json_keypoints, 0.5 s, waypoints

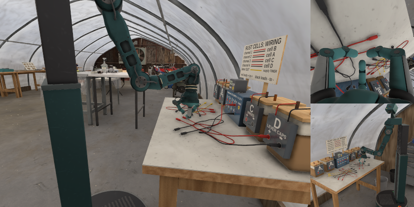R 459 -96 54, 24 36 -90, 52 73 43, 25, tips 0 -21 136, 18 10 136, -18 10 137. Base. Camera -135 -694 327, 52 81 -25, 84 -54 2
{"arm": {"points": [430.1, -139.7, 162.5, 447.0, -112.4, 44.7, 470.4, -79.7, 64.1], "thumb": [0.0, -20.6, 136.2], "index": [17.8, 10.3, 136.3], "middle": [-17.9, 10.4, 136.6]}, "base": [0.0, 0.0, 0.000]}

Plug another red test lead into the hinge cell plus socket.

{"arm": {"points": [446.9, -100.6, 114.8, 438.7, -60.2, -0.1, 467.2, -29.7, 17.4], "thumb": [0.0, -20.5, 136.2], "index": [17.7, 9.7, 136.1], "middle": [-17.8, 10.3, 136.2]}}
